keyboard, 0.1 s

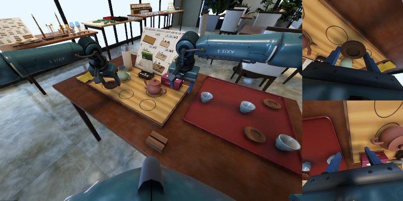R 140 314 427, 11 97 21, -89 0 45, 72. L -208 329 488, 4 94 34, -99 0 12, 70. Base. Head 0 43. Camera 1178, 0 68 73, 100 0 0

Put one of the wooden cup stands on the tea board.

R> d17 f4 s13 k1 e3 z8 L> a11 w17 q3 x10
